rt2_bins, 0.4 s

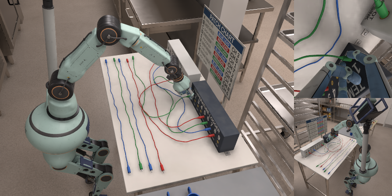R 607 -69 57, 43 0 -90, 90 0 43, 30, tips 0 28 101, 18 9 147, -18 9 147. Base. Camera 131 -1050 1037, 18 71 -68, 97 -24 0

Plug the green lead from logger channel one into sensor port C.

0 119 129 141 128 128 137 204 128 128 128 128 128 128 128 128 128 128 128 128
